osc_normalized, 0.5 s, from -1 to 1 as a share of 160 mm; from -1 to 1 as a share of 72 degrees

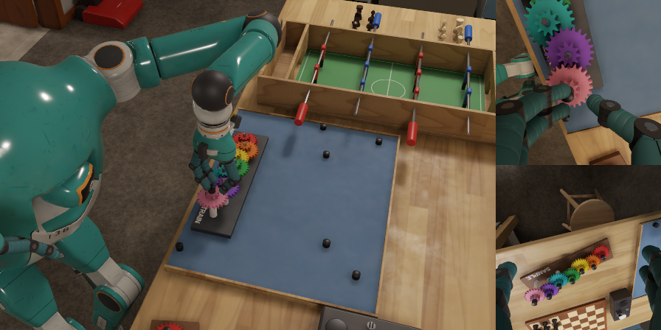R 333 -250 250, 16 23 -96, -17 96 20, 126, tips 0 -75 146, 12 74 147, -12 74 147. L 386 176 134, -1 0 -100, 100 -6 -1, 16, tips 0 18 145, 12 -16 146, -12 -16 146. Base. Camera 855 -462 952, -38 61 -70, 85 53 0

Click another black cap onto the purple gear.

[0.000, 0.000, 0.000, 0.000, 0.000, 0.000, -1.00, 0.000, 0.000, 0.000, 0.000, 0.000, 0.000, 0.000, 0.000, 0.000, -0.013, -0.056, 0.053, 0.000, 0.000, 0.007, 0.70, 0.000, 0.006, 0.000, 0.000, -0.009, -0.005, 0.000, -0.006, -0.007, 0.000, 0.000, 0.000]
